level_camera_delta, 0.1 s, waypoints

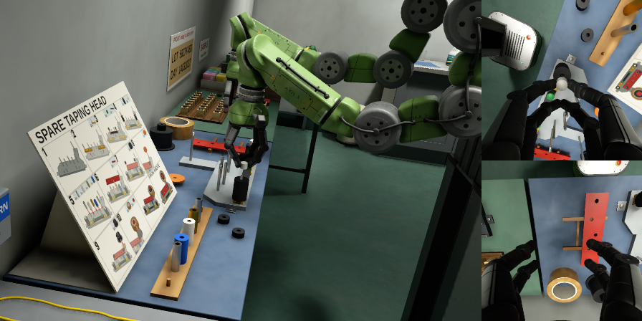R 27 396 1540, 1 100 0, -12 0 -99, 77, tips 18 -46 147, 18 47 147, -18 46 147, -18 -46 147. L 55 410 1089, -1 100 0, -96 -1 -27, 13, tips 19 14 146, 18 -15 146, -18 -7 146, -18 4 146. Base. Camera 525, 5 35 93, 99 -13 0

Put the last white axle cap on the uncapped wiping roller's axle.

R500500500500500500499t500500500i500500500m500500500r500500500 L500513499499500499487t500490496i500514494m500516493r500485493 B500500500
